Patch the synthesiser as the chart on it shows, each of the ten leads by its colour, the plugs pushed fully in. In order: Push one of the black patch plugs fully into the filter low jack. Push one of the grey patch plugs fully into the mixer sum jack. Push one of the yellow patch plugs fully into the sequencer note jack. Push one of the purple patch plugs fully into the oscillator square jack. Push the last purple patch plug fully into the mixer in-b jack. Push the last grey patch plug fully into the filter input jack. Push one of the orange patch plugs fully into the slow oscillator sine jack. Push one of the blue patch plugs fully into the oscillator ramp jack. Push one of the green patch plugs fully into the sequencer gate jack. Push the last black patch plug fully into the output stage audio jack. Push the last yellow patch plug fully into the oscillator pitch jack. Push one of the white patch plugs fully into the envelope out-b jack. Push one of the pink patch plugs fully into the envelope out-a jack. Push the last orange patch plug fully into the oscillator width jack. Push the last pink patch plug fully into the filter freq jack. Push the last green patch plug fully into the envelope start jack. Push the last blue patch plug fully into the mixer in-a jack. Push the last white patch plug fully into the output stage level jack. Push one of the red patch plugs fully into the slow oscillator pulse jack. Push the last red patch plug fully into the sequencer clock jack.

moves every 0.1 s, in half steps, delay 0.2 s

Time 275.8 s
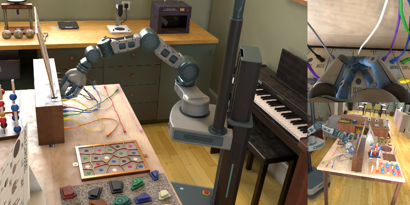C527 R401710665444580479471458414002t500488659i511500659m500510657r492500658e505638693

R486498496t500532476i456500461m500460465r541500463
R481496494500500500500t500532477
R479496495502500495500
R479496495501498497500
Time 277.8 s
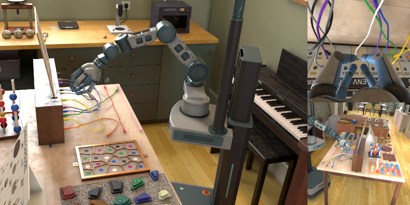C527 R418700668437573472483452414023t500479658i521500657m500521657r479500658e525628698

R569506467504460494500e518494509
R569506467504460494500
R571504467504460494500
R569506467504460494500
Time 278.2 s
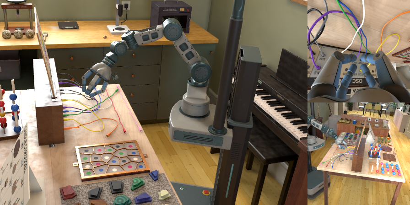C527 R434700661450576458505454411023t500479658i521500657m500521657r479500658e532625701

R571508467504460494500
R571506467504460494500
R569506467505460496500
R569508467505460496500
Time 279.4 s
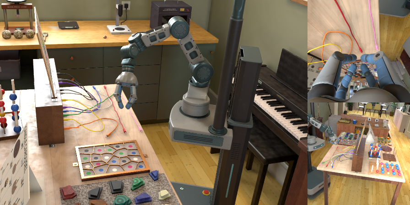C527 R481705640499584446570462440023t500479658i521500657m500521657r479500658e539622697

R553522464504472501500
R536522470504482499500
R521518480502492499500
R509512488
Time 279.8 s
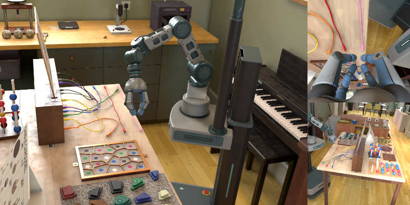C527 R495709632512586451583465458023t500479658i521500657m500521657r479500658e540621693

R502506493
hold
hold
R500500500
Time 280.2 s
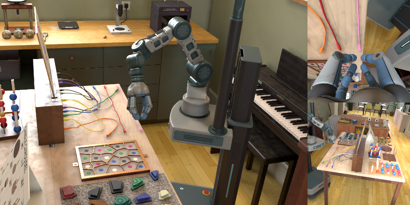C527 R498712629514587452585465460023t500479658i521500657m500521657r479500658e539621692

hold
hold
R502516499502494499500
R504534499503490501500
R503548497503488501500
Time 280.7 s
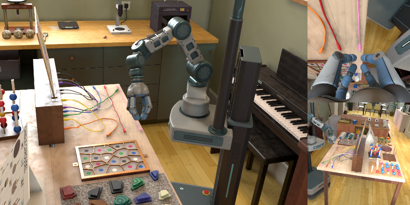C527 R498713629514587452585465461023t500479658i521500657m500521657r479500658e539621691

R506552498503488501500
R502540499
R500520500500498500500
R500508500
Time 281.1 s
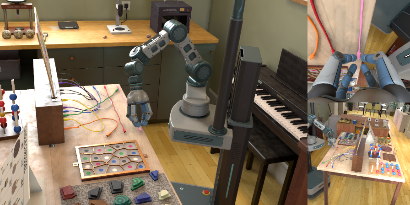C527 R499723628517588455588466467023t500479658i521500657m500521657r479500658e535624689

R500504500
hold
hold
hold
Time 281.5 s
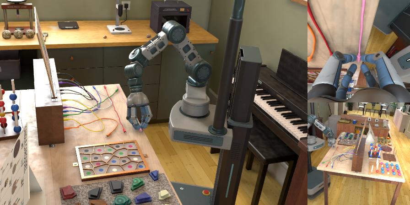C527 R499725628517587455588466468023t500479658i521500657m500521657r479500658e533625688

Rt500505500i496500500m500495500r505500500
hold
Rt500506500i496500500m500495500r506500500
Rt500506500i496500500m500495500r506500500
Rt500506500i496500500m500495500r506500500
Rt500506500i496500500m500495500r506500500
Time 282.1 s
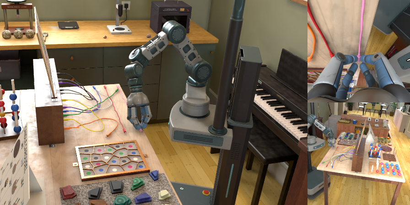C527 R499724628517588455588466468013t500484658i518500657m500516657r484500658e533625688

Rt500506500i495500500m500495500r506500500
Rt500507499i494500500m500494500r507500499
Ri493500499m500494499
R500502500i492500499r506500498
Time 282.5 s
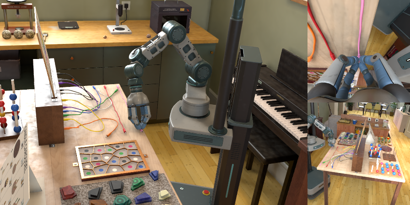C527 R499724628517588455588466468004t500488659i515500658m500512658r488500659e533625688

Rt500506497i495500498r507500497
Rt500511494i487500493m500487493r514500492
Rt500515492i481500489m500481489r521500488
Rt500522487i472500482m500472482r530500481
hold
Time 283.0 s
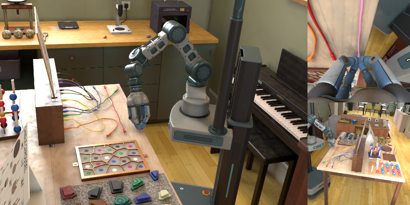C527 R499724629517588455588466467001t500490660i513500659m500510659r489500660e533625689

hold
Rt500519489i476500485m500477486r525500484
Rt500521488i474500483m500475484r527500482
Rt500522487i472500482m500474482r529500481
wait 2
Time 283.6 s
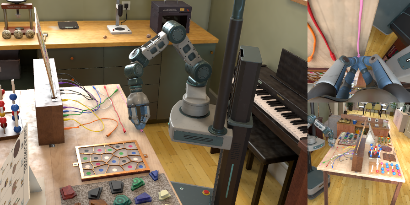C527 R499724629517588455588466468000t500490660i513500659m500508658r490500659e533625688

R500500500t500527482i465500474m500467475r536500473
R500496500t500528481i463500473m500465473r538500471
R500488500t500526483i466500475m500468476r535500474
R500478500500502500500t500521488i473500483m500475484r527500482
R494466500500508500500t500516491i480500488m500482489r521500487
R487454500500514500500
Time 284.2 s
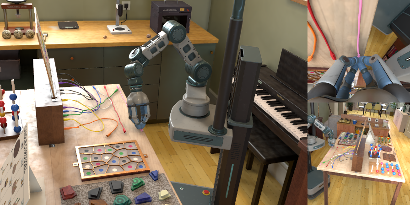C527 R499723629517588455588466468000t500490659i513500659m500508658r491500659e534625689

R477452500500524500500
R470456500500532500500
R466462501500536500500
R465466504500538500500t500519489i476500486m500478486r525500484
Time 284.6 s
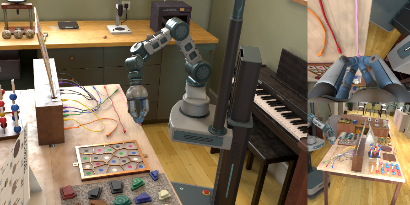C527 R496715629512588453584466458000t500490660i513500659m500508658r490500659e538622691

R466472506500538500500t500518490i478500487m500480487r523500486
R465476510498536501500t500520488i474500484m500476484r527500483
R465478514498536501500t500516491i480500488m500481489r522500487
R462480518500538500500
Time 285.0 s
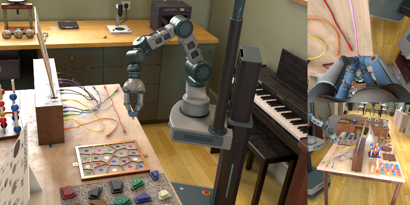C527 R488707629499588452570466437000t500490660i513500659m500508658r490500659e542619692

R461482522500538500500
R460484525500536500500t500518490i478500487m500479487r523500486
R460486531500536500500t500517491i480500488m500481488r522500487
R459490533501538502500
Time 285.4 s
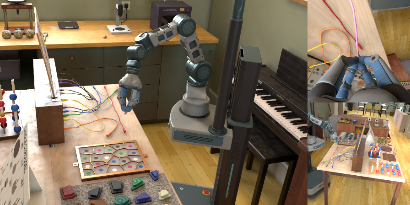C527 R480703633486587453550465421000t500490660i513500659m500509658r490500659e546617694

R457492536501538502500m500481489
R458492538500536500500e508504497
R454492539500538500500
R452494540502538499500
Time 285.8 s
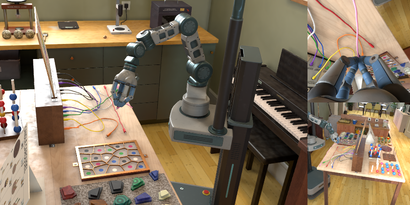C527 R471701640474587459527465410000t500490660i513500659m500508658r490500659e547617695

R446496540502536499500t500518490i478500487m500479487r523500486
R439498538500536500500t500516491i479500488m500481488r522500487
R430502537501538502500
R419506535501538502500t500518490i478500487m500480487r523500486
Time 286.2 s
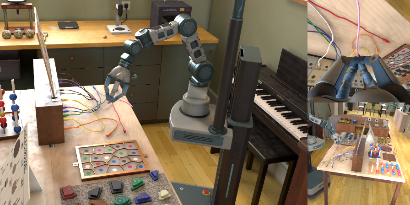C527 R460699649464588468501466406000t500490660i513500659m500508658r490500659e546618694

R406512528500534500500
R398514523500528500500t500520489i474500485m500476485r527500483
R395518515501524502500t500522487i471500482m500473482r530500480e423542485
R396522511501522502500t500524485i468500479m500470479r533500477
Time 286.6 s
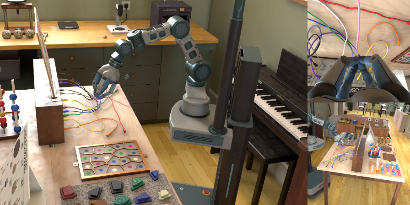C527 R443700657457588478476465409000t500490660i513500659m500508658r490500659e536621693

R399530503501518502500t500526482i465500475m500467475r536500473
R401534494501512502500t500528481i462500472m500465473r539500470
R420530488501506502500
R442520486
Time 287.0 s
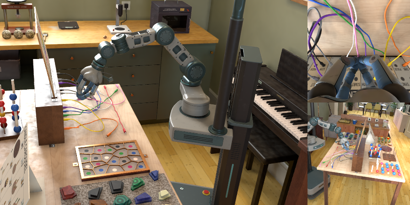C527 R421705660454588485461466414000t500490660i513500659m500508658r490500659e517630690

R464510487
R476504491t500526483i465500475m500468476r536500474
R483502495t500521488i473500483m500476484r528500482
R489500498t500516491i480500488m500482489r521500487
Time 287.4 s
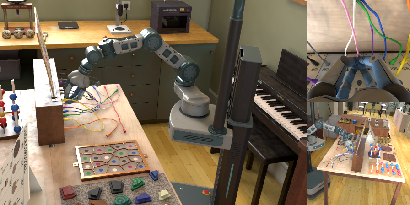C527 R407710657454588487459466415000t500491659i513500659m500507658r490500659e505637686

hold
R494498496t500519489i476500485m500478486r525500484
Rt500521487i473500483m500475483r529500481
Rt500523485i469500480m500472480r532500478
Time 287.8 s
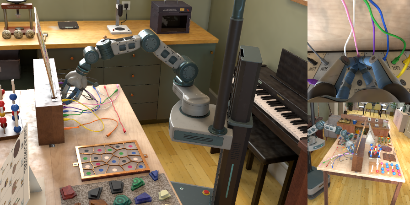C527 R405710657454588487459466415000t500490660i513500659m500508658r490500660e503638686

Rt500528481i463500473m500465473r538500471
R492500494t500533476i456500464m500459464r545500461
R489500493t500534475i455500462m500458463r546500460
R489498493
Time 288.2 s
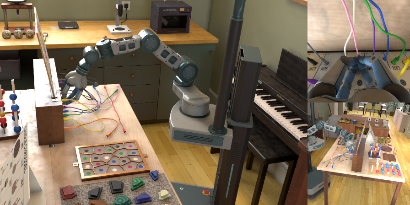C527 R405710657454588487459466415000t500490659i513500659m500507658r490500659e503638686

hold
hold
hold
R498498494
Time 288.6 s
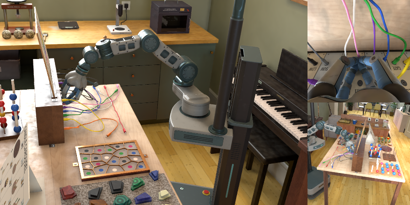C527 R405710657455588487459467415000t500491659i513500659m500507657r490500659e502638686

R508498497499500504500
R508500499499504503500
R505500502500510500500t500532477i458500466m500461467r543500464
R501500502499524498500t500527482i464500474m500468475r537500472
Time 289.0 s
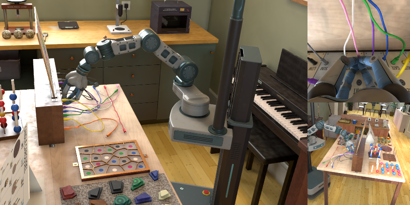C527 R406710656453587487459466415000t500491659i513500659m500507657r490500659e503637686

R502500499501532497500t500521487i472500482m500475483r529500480
R499500498502524499500t500519489i475500485m500479486r526500484e499506479
R495500498500512500500t500521488i473500483m500476484r528500482
R493500498t500520488i474500484m500477485r527500482
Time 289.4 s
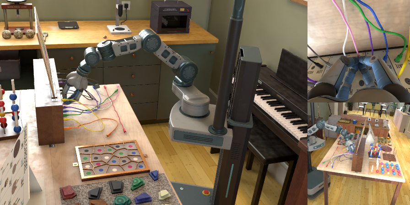C527 R406710657453588495445466424000t500491659i513500659m500507658r490500659e504637683

R491498499t500519489i475500485m500478486r526500483
R493498498
R493500498t500521488i473500483m500476484r529500481
Rt500519489i475500485m500478486r526500484
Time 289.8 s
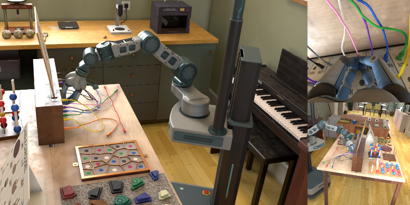C527 R405710657453588497442466426000t500491659i513500659m500507658r490500660e502638681

hold
Rr526500483
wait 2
R496500499501500502500
R493498498501500508500
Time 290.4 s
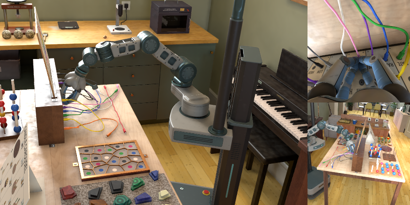C527 R404710657453588497443466426000t500491659i513500659m500507658r490500660e502638681

R492500496499500522500
R495500498497500533500
R497500497497500539500t500522486i471500481m500474482r531500479
R495502498497500539500t500525484i466500477m500470478r535500475
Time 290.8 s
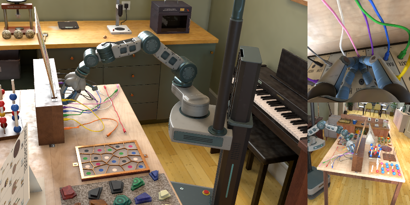C527 R403710656447585497445462425000t500491659i513500659m500507658r490500660e504638681

R492500496498500526500t500528482i463500473m500466474r538500471
R486498496t500530479i459500469m500463470r542500467
R482498496500500500500t500533476i456500464m500460465r545500462
R479496495500500494500t500534475i455500462m500459463r546500460
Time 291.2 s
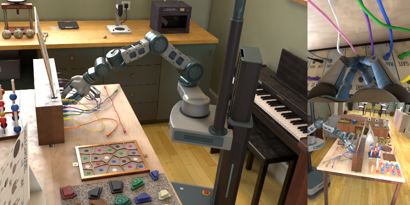C527 R403710656429570495455450426000t500491659i513500659m500507658r490500659e512638682

hold
hold
R482498496
hold
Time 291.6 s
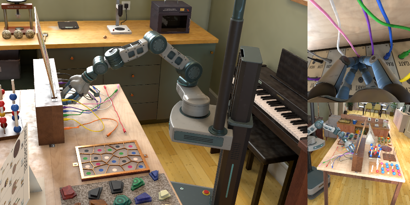C527 R403710656432573496453452426000t500491659i513500659m500506657r490500659e510638681

R483498495t500533475m500460464r545500460
R490500497t500524483i465500474m500471476r534500473
R499500498t500503494i488500490m500494492r510500490
R502500499t500490498i505500498m500512500r491500498
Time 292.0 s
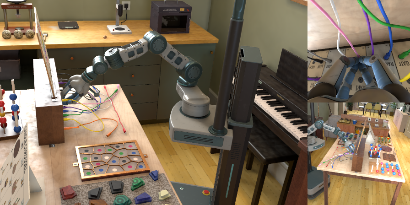C527 R403710656432573496453452426000t500491659i513500659m500506657r490500659e510638681

Rt500489499i508500499m500514501r490500499
R507500502t500489500i508500500e509504501
R513496502i505500501m500509502
R523488505t500499500m500507502
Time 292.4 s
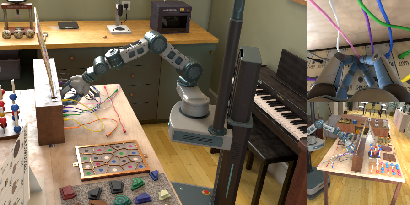C527 R403710656431572496454451426014t500481657i518500657m500514656r482500657e511637682

R535480509m500503501
R556456510499496498500i499500500
R576440505501490496500m500499500
R580446487500478494500
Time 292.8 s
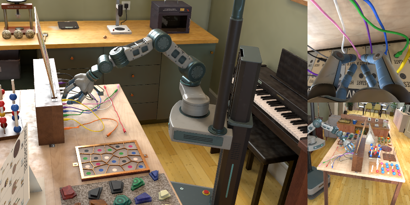C527 R409707657430572495454451426024t500478657i522500658m500522658r480500658e516635683

R575464465501466491500
R566480452503462490500
R561488449503460490500
R557490446503460490500e522492507
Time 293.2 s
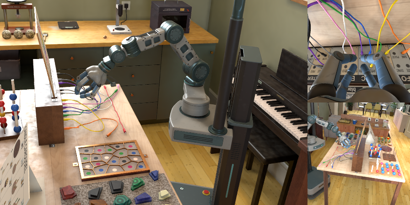C527 R425697653435574484466453418023t500479657i521500657m500521658r480500658e530625688

R556492449503460490500
R557496446503460490500
R556502447506462492500
R556510447506462492500
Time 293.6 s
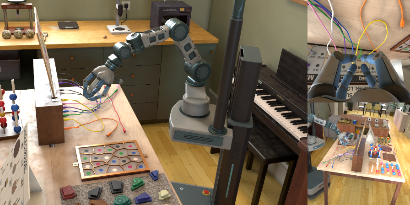C527 R438695641447579469488457411023t500479657i521500657m500521658r480500658e535623689

R557518446506460492500
R556528449506460492500
R556538447506462494500
R557546444507462495500
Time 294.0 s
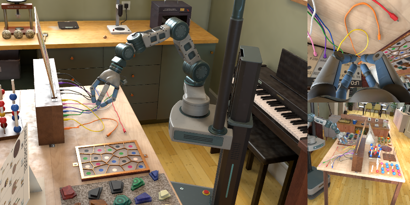C527 R451698630461583459512461409023t500479657i521500657m500521658r480500658e536621689

R552548444507462495500
R538544451505472496500e479518476
R518536462503482497500e482520479
R509524476
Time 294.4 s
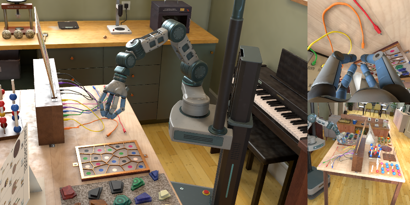C527 R462707618476586455535464413023t500479657i521500657m500521658r480500658e532623685

R499514485
hold
R497502499
hold
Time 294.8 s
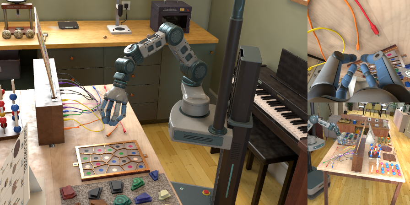C527 R464712613480587455539465415023t500479657i521500657m500521658r480500658e529626682

hold
R499500498
hold
R500500500
hold
R500502500
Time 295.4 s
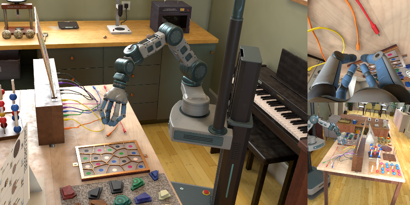C527 R464712613479587455539465415023t500479657i521500657m500521658r480500658e529626681

R498516501500498500500
R499534503502498499500
R497548503502498499500
R499552503502498499500
R498538501
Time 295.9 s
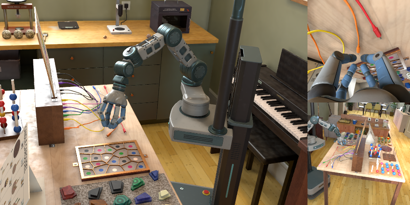C527 R463717613480587455540465415023t500479657i521500657m500521658r480500658e527627681

R498520501
R500508500
R500504500
R500502500
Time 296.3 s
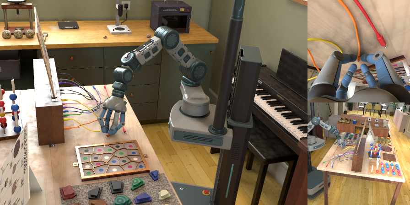C527 R463724613481587455540466415023t500479657i521500657m500521658r480500658e524630679

hold
hold
Rt500504500i495500500m500495500r505500500
hold
Rt500504500i495500500m500495500r505500500
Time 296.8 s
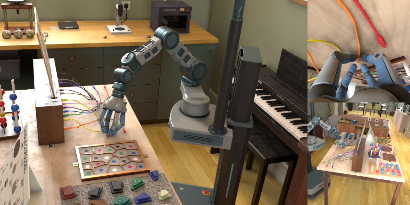C527 R463725613481587455540466415023t500479657i521500657m500521658r480500658e524630679

Rt500504500i495500500m500495500r506500500
Rt500504500i495500500m500495500r505500500
Rt500504500i494500500m500495500r506500500
Rt500505500i494500500m500494500r506500500
